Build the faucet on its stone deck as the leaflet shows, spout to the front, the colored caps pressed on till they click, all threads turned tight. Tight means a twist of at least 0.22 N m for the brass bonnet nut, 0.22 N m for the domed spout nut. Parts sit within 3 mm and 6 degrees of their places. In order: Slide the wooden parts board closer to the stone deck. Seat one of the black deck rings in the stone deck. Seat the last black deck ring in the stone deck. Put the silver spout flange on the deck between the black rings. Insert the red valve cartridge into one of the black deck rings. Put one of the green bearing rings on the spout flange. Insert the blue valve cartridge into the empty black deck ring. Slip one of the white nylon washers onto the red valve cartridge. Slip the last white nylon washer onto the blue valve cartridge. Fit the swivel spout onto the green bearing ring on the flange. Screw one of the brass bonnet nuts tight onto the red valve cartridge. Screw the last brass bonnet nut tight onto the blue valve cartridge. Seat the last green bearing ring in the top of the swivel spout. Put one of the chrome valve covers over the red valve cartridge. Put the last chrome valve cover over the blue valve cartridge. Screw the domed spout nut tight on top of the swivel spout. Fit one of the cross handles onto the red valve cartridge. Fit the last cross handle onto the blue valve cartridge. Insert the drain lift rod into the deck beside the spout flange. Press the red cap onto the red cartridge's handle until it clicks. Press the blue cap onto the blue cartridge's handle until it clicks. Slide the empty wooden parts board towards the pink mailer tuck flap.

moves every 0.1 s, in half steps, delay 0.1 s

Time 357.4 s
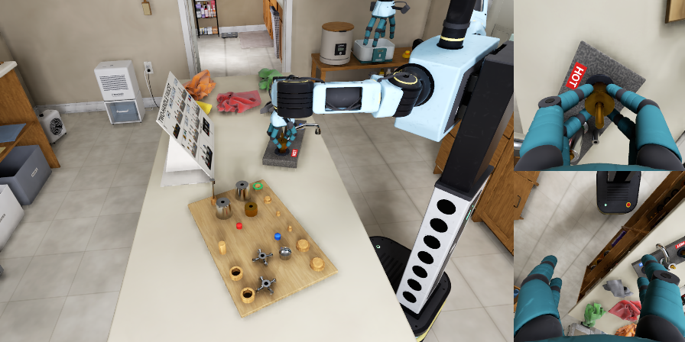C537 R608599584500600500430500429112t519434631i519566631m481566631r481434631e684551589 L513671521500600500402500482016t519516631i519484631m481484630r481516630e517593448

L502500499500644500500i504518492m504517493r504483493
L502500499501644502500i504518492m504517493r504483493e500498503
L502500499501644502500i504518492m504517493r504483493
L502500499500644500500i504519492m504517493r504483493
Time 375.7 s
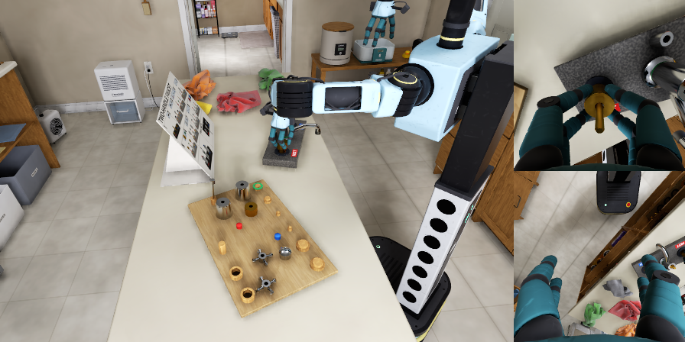C537 R608599584500600500430500429112t519434631i519566631m481566631r481434631e684551589 L513673521501600500562500578014t520514629i519484630m481485630r481516630e517593448

L503496500500648500500
L503496500500648500500e500500503
L503496500500648500500
L503496500500648500500e500496500
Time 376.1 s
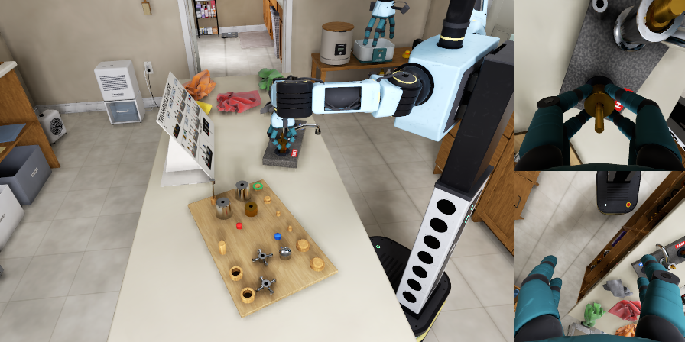C537 R608599584500600500430500429112t519434631i519566631m481566631r481434631e684551589 L513673521500600500598500521014t520514629i519484630m481485630r481516630e517593448

L503496500500650500500t498482491i500532481r500467480
L503496500500650500500m500532481r500468481
L503496500500648500500e500500500
L502496499502648499500
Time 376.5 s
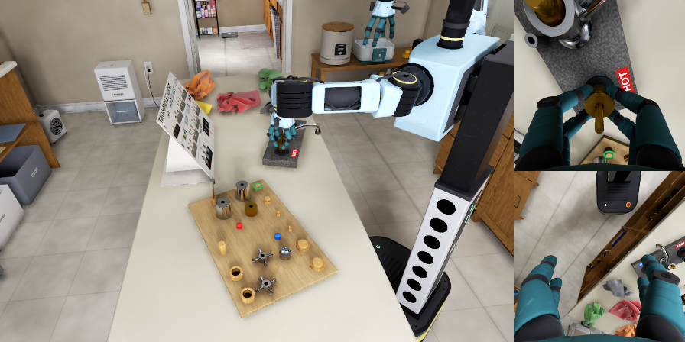C537 R608599584500600500430500429112t519434631i519566631m481566631r481434631e684551589 L513673521500600500577500436014t519514629i519484630m481485630r481516630e517593448

L502496499502648499500r501467480e501494504
L502496499500648500500
L503496500500648500500
L503498500500648500500
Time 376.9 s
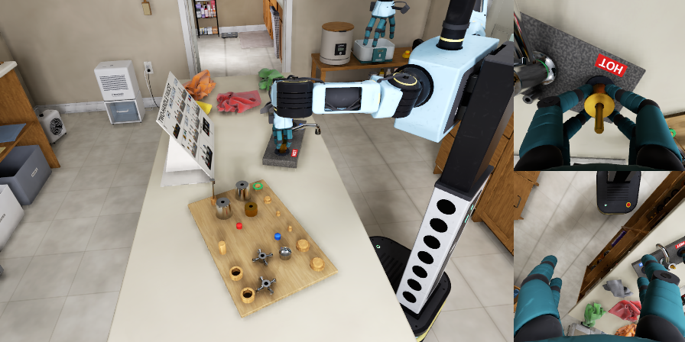C537 R608599584500600500430500429112t519434631i519566631m481566631r481434631e684552589 L513673521500600500507500400014t519514629i519484630m481485630r481516630e517593448

L503498500500648500500e500496503
L502496499500650500500
L502496499500650500500t499481491i501533481m501533480r501466480
L502496499500648500500
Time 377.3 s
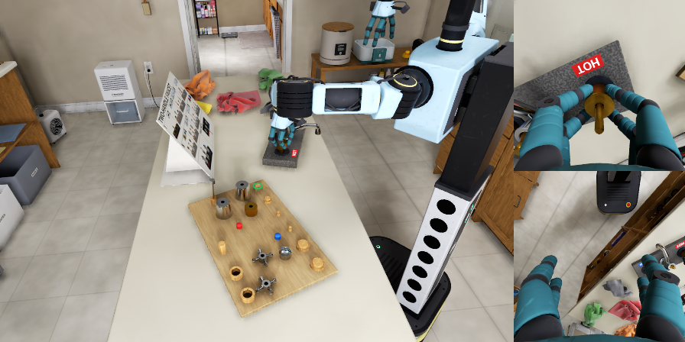C537 R608599584500600500430500429112t519434631i519566631m481566631r481434631e684552589 L513673521500600500433500426014t519514629i519484630m481485630r481516630e517593448

L502498499500648500500e500498503
L502498499500648500500i501532481m501532480r501467480
L502496499501648502500
L502496499501648502500
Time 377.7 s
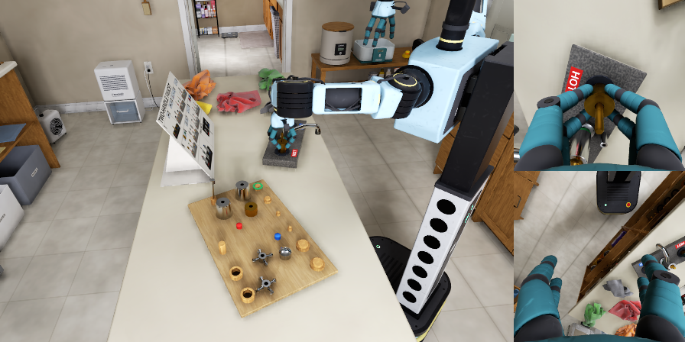C537 R608599584500600500430500429112t519434631i519566631m481566631r481434631e684552589 L513673521501600500401501488014t520514629i519484630m481485630r481516630e517593448

L502496499500648503500e500496503
L502496499498650501500t499491496i501517492m501518492r501482492
L502496499498650501500t501500500i500499500m500501500r500499500
L502498499500624500500t500502500i500498500m500498500r500502500
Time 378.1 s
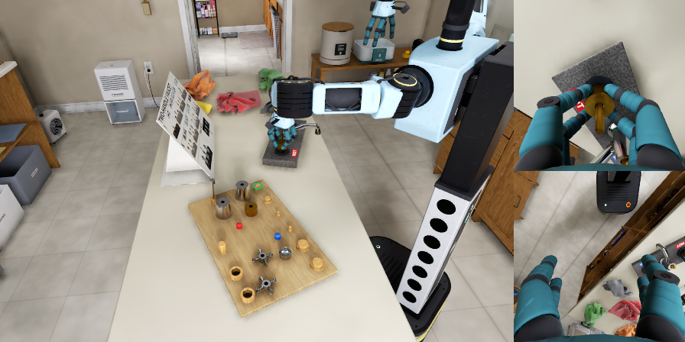C537 R608599584500600500430500429112t519434631i519566631m481566631r481434631e684552589 L513673521500600500422500563014t520514629i519484630m481485630r481516630e517593448

L502498499500582500500t500504500i500496500m500496500r500504500
L502498499
hold
hold
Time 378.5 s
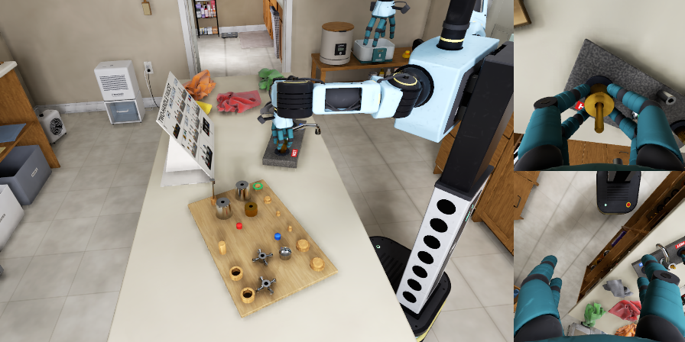C537 R608599584500600500430500429112t519434631i519566631m481566631r481434631e684552589 L513673521500600500475500597022t520518629i519480630m481481630r481519630e517594448

hold
L502500499500454500500e500496503
L502500499500410500500m500501499
L502498499500374500500
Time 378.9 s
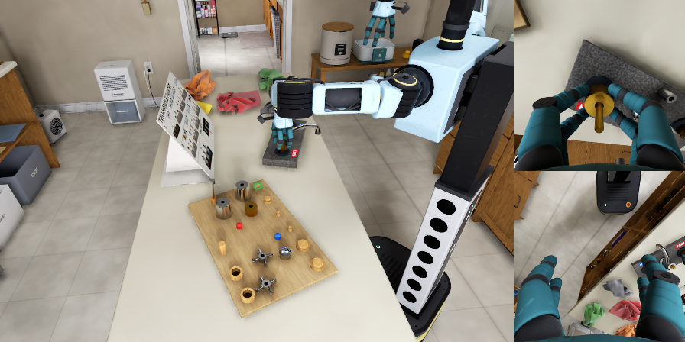C537 R608599584500600500430500429112t519434631i519566631m481566631r481434631e684552589 L513673521500600500474500597024t520519629i519479630m481480630r481521630e517594448

L502498499500360500500e500498503
L502498499500354500500
L502500499500352500500m500501500
L502500499500352500500e500500503
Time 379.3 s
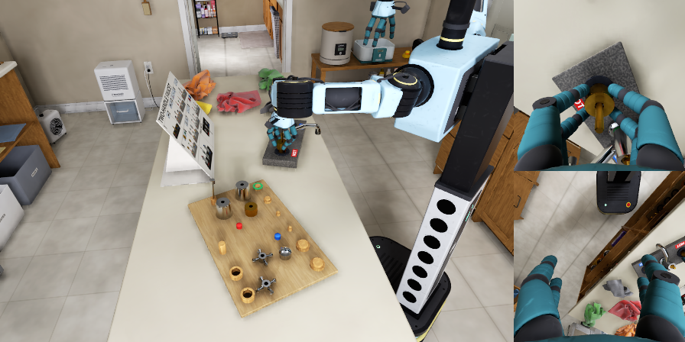C537 R608599584500600500430500429112t519434631i519566631m481566631r481434631e684551589 L513673521500600500417500556024t520519629i519479630m481480630r481521630e517593448

L502500499500352500500t500499500
L502498499500354500500
L503498500500354500500e500496503
L502498499500354500500
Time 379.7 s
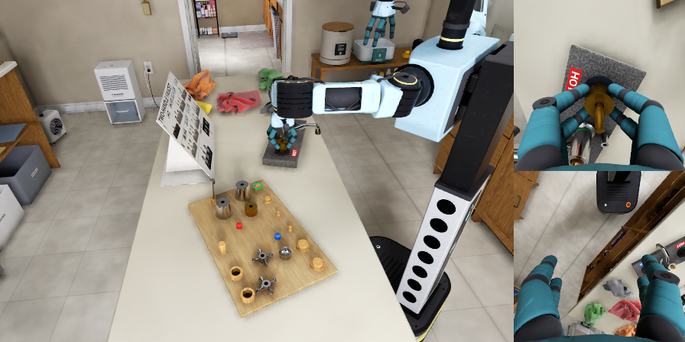C537 R608599584500600500430500429112t519434631i519566631m481566631r481434631e684551589 L513673521500600500402500479024t520519629i519479630m481480630r481521630e517594448

L502498499500352500500
L502498499500352500500e500500503
L503500497500352500500
L502500499500352500500
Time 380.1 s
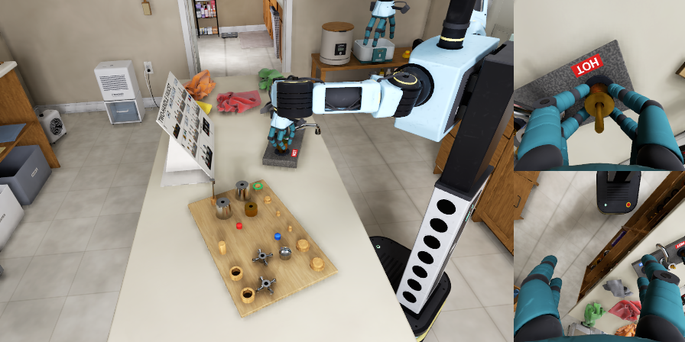C537 R608599584500600500430500429112t519434631i519566631m481566631r481434631e684551589 L513673521500600500447500415024t520519629i519479630m481480630r481521630e517593448

L502500499500352500500e500498500
L502498499500352500500
L502498499500354500500
L503498500500354500500e500496503
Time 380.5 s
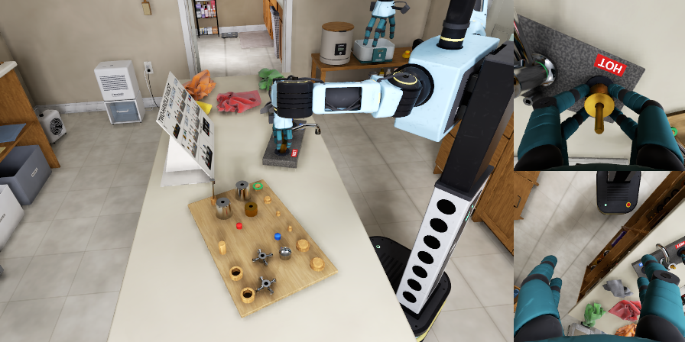C537 R608599584500600500430500429112t519434631i519566631m481566631r481434631e684551589 L513673521500600500524500403024t520519629i519479630m481480630r481521630e517593448

L502498499500352500500
L502498499500352500500
L502498499500352500500e500500503
L502500499500352500500
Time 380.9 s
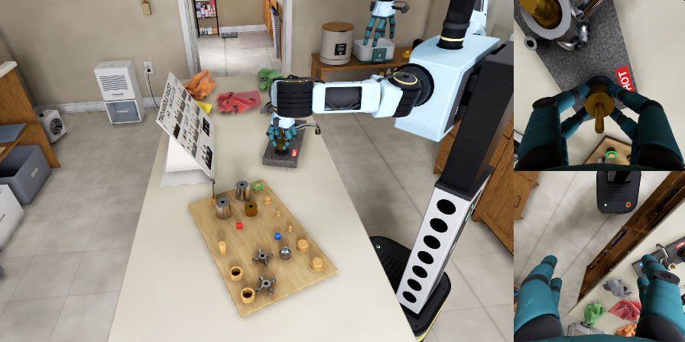C537 R608599584500600500430500429112t519434631i519566631m481566631r481434631e684551589 L513673521500600500586500450024t520518629i519479630m481480630r481521630e517593448

L502500499500352500500t499504502i500503501m500498501r500497501
L503500497500352500500e500500503
L502498499500360500500r500500501
L503498500501400502500i500501500r500502500
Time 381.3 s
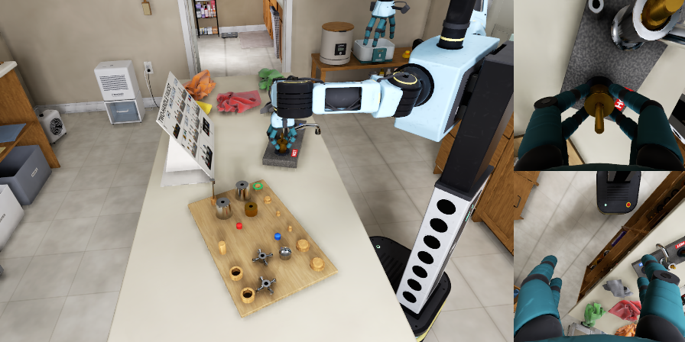C537 R608599584500600500430500429112t519434631i519566631m481566631r481434631e684551589 L513673521501600500598500518024t519520630i519480630m481479630r481520631e517594448

L503498500501446502500t500490497i500513495m500514496r500486495
L502498499500490500500t500481492i500527487m500528487r500471486
L503498497500520500500t500475488i500536478m500537479r500462478
L503498497500562500500i500534480r500464479e500498506
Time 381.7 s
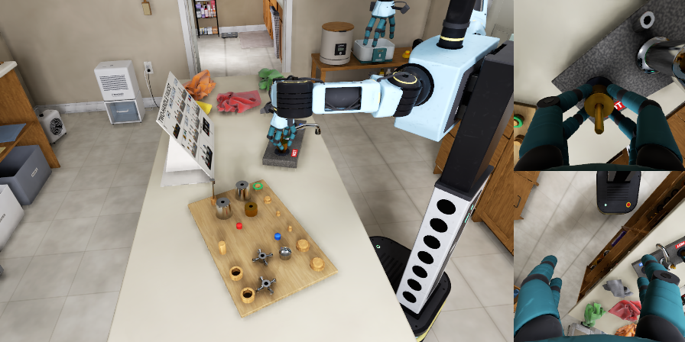C537 R608599584500600500430500429112t519434631i519566631m481566631r481434631e684551589 L513673521500600500577500564016t519516629i519484630m481482630r481518630e517593448

L504496499501600502500t499482491m500533481
L503496500501628502500i500532480
L504496499500642500500e500498503
L504496499500648500500
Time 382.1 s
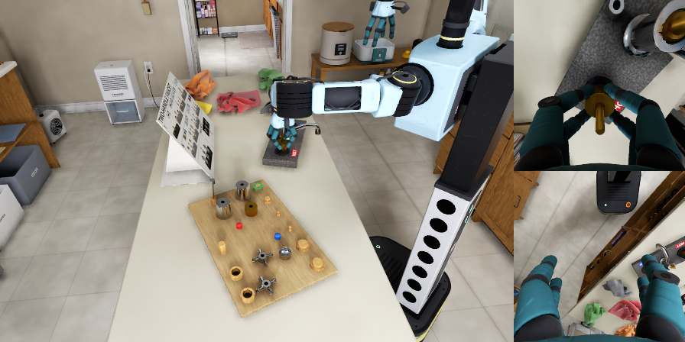C537 R608599584500600500430500429112t519434631i519566631m481566631r481434631e684551589 L513673521500600500594500535012t520514628i519485630m481484629r481516630e517593448

L504496499500648500500
L504496499500648500500e500496500
L504496499500648500500
L504496499500650500500
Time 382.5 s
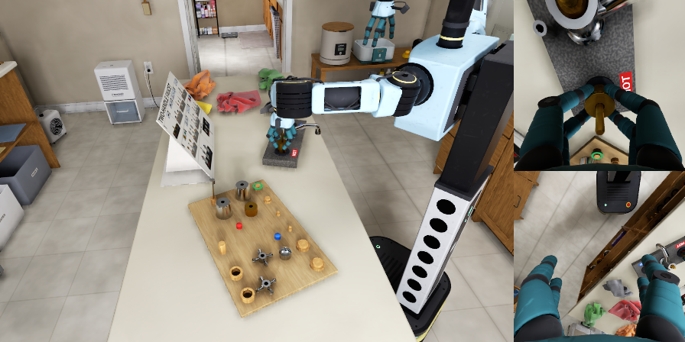C537 R608599584500600500430500429112t519434631i519566631m481566631r481434631e684551589 L513673521500600500586500449012t520514628i519485629m481484629r481516630e517594448

L503496497500650500500e500498500
L503496497500650500500
L503496497500648500500
L503496497500648500500e500498500
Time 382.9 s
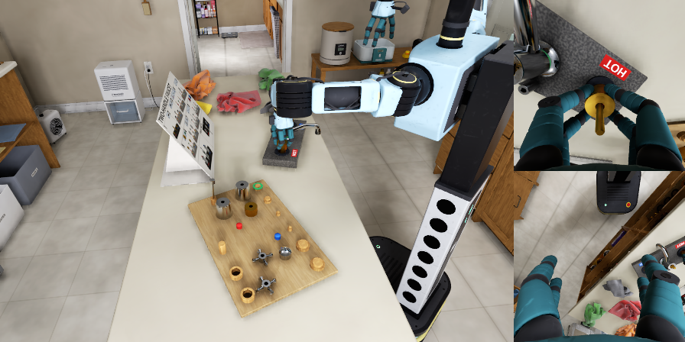C537 R608599584500600500430500429112t519434631i519566631m481566631r481434631e684551589 L513673521500600500522500403012t520513628i519485629m481484629r481516630e517593448

L502496499500648500500
L502496499500648500500
L502496499500650500500e500498503
L502496499500650500500
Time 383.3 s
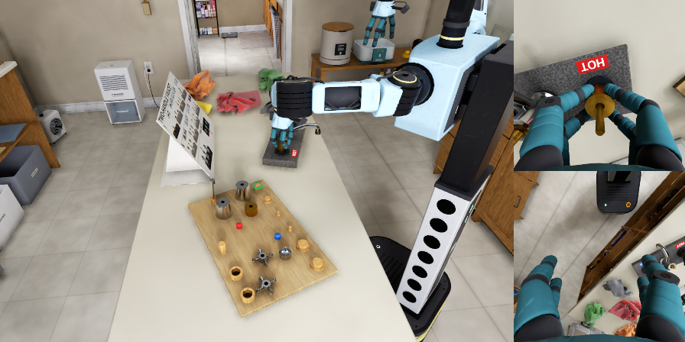C537 R608599584500600500430500429112t519434631i519566631m481566631r481434631e684551589 L513673521500600500445500416012t520513628i519485629m481484629r481516630e517593448

L502496499500650500500
L502496499500648500500e500500503
L502496499500644500500
L502496499500628500500
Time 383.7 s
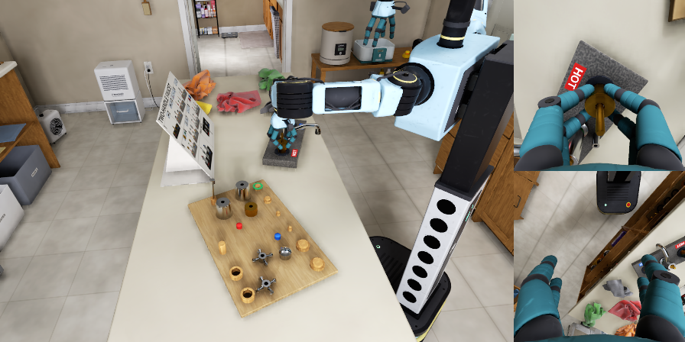C537 R608599584500600500430500429112t519434631i519566631m481566631r481434631e684551589 L513673521500600500402500482011t521513628i519486629m481484629r481516630e517594448

L502496499498608501500
L502496499498590501500e500496503
L500496500498578501500
L500496500500558500500
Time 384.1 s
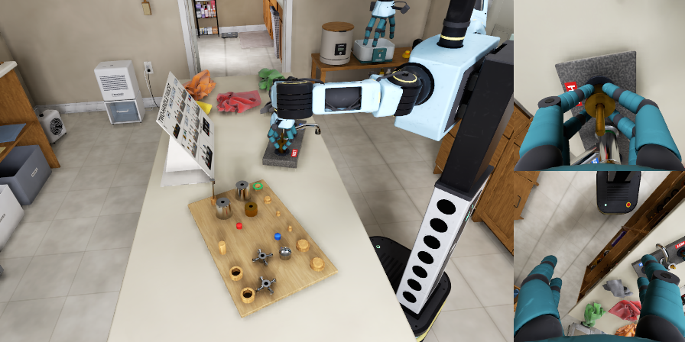C537 R608599584500600500430500429112t519434631i519566631m481566631r481434631e684551589 L513673520500600500410500543009t522511627i519486629m481486629r481516630e517594448

hold
hold
hold
hold
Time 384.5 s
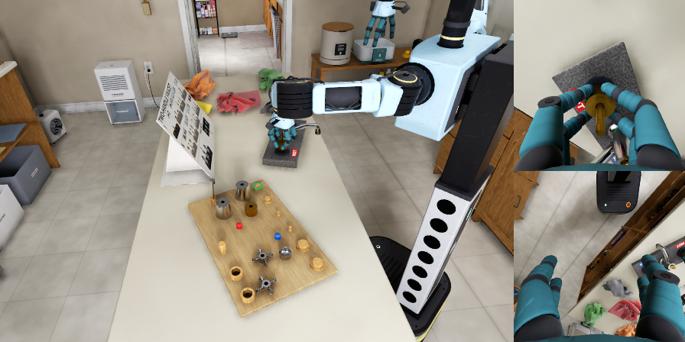C537 R608599584500600500430500429112t519434631i519566631m481566631r481434631e684551589 L513673520501600500422500562008t522510627i519485629m481486629r481517630e517594448

hold
Lt497489494i500529483m500527484r500468481
Lt496499499i500515493m500514494r500482492
Lt496510503i500498500m500497500r500500499
Lt496514504i500491502m500490502r500506501
Lt497514504i500490502m500489502r500506501
Lt498510502i500492502m500491502r500506501
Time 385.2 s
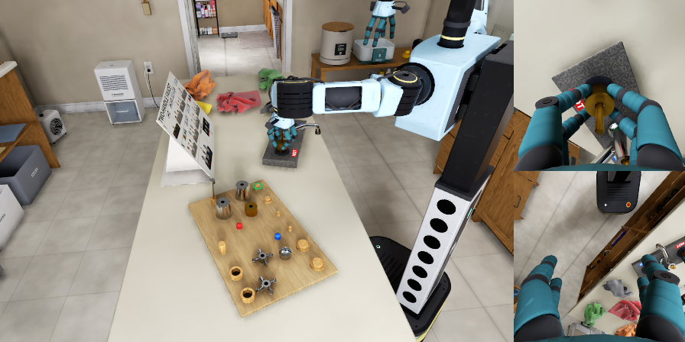C537 R608599584500600500430500429112t519434631i519566631m481566631r481434631e684551589 L513673521500600500423500564024t519520630i519480630m481481630r481520631e517594448

Lt500503500i500496500m500496500r500503500
Lt500499500i500499500m500499500r500501500
L503490497i500501500m500501500
L503474497t500498500
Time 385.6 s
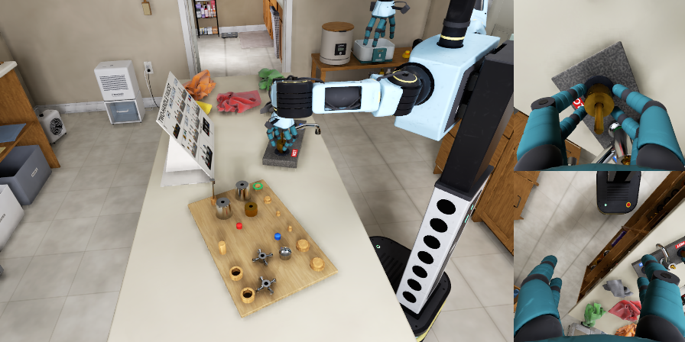C537 R608599584500600500430500429112t519434631i519566631m481566631r481434631e684551589 L513673521500600500424500565034t518525631i519475631m481475631r481524631e517594448

L503448500i500501500m500501500
L503422500
L502410499
L502412499
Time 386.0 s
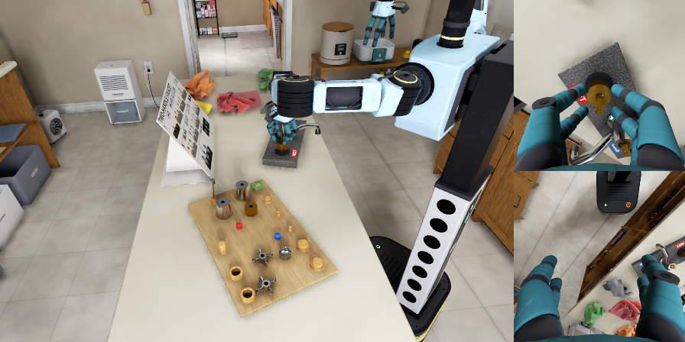C537 R608599584500600500430500429112t519434631i519566631m481566631r481434631e684551589 L513665521500600500424500565032t518524631i519476631m481476631r481524631e517592447

L503432497
L502458499
hold
hold
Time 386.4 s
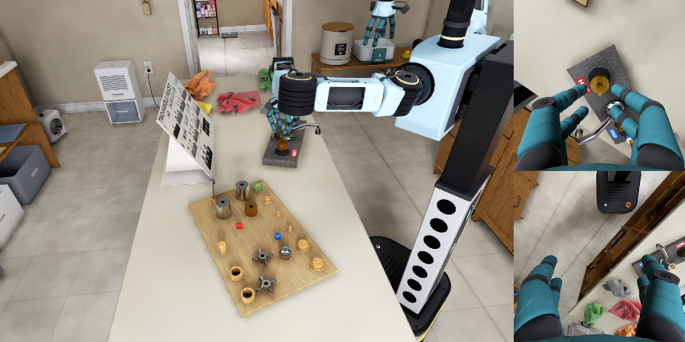C537 R608599584500600500430500429112t519434631i519566631m481566631r481434631e684551589 L513655521500600500424500565032t518524631i519476631m481476631r481524631e517589445

hold
hold
L494502474500486500500t500502500i500498500m500498500r500502500
L482506447500470500500
L468510409500448500500e520512418
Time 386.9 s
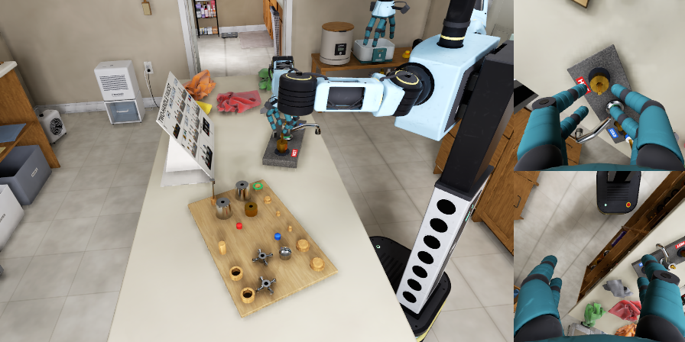C537 R608599584500600500430500429112t519434631i519566631m481566631r481434631e684551589 L513654520500600500423500564032t518524631i519476631m481476631r481524631e517589444

L458514384500432500500e530518399
L452516365500422500500e543522386
L450518359500418500500
L450518357498418501500
